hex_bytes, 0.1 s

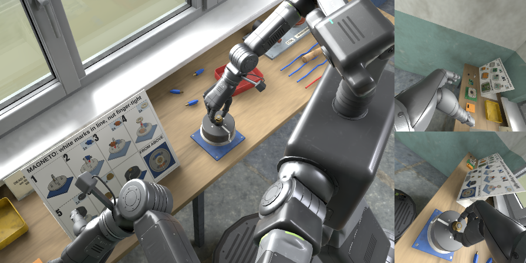R 52 1114 850, 0 100 0, -79 0 -62, 14, tips 15 27 124, 15 67 126, 6 45 64, -10 42 58, -22 42 52. L -274 775 294, -66 65 38, 38 -14 91, 96, tips 15 12 123, 21 -106 124, 4 -106 125, -13 -107 122, -28 -104 102. Base. Camera 1237, -1 81 58, 100 2 0

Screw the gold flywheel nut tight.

8067FF7FE8007F76D0D8880080080080181A8028008027EE8008008007F180C7F2800800800800800800000800800800800800800800800800800800800800800800800800800
